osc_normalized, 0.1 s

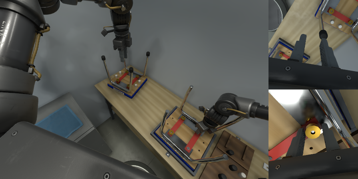R 483 -293 72, 1 -9 -100, 63 -77 8, 35. L 601 249 410, 0 -1 -100, 100 -2 0, 29. Base. Camera 124 25 753, 61 21 -76, 32 -95 0

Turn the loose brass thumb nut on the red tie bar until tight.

[0.001, 0.005, -0.004, -0.009, -0.005, 0.069, 0.63, 0.000, 0.000, 0.000, 0.000, 0.000, 0.000, 0.47, 0.000, 0.000, 0.000]
